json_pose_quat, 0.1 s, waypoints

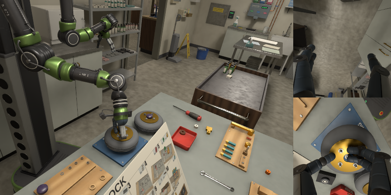R 584 -236 73, 0 0 -100, -56 83 0, 25, tips 0 -24 129, 12 19 131, -12 18 130. L 166 550 193, 4 13 -99, -98 17 -1, 126, tips 0 75 145, 12 -74 147, -12 -74 147. Base. Camera 781 -837 648, -14 85 -50, 97 23 12
{"right": {"position": [0.584, -0.236, 0.073], "rotation": [0.000, -0.291, 0.957, -0.002], "gripper": 0.025, "thumb": [0.000, -0.024, 0.129], "index": [0.012, 0.019, 0.131], "middle": [-0.012, 0.018, 0.130]}, "left": {"position": [0.166, 0.550, 0.193], "rotation": [0.057, -0.642, 0.764, 0.039], "gripper": 0.126, "thumb": [0.000, 0.075, 0.145], "index": [0.012, -0.074, 0.147], "middle": [-0.012, -0.074, 0.147]}, "base": [0.000, 0.000, 0.000]}

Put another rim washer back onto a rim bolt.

{"right": {"position": [0.584, -0.235, 0.076], "rotation": [-0.001, -0.284, 0.959, -0.001], "index": [0.012, 0.020, 0.131]}, "left": {"rotation": [0.058, -0.639, 0.766, 0.041]}, "base": [-0.001, 0.000, 0.000]}
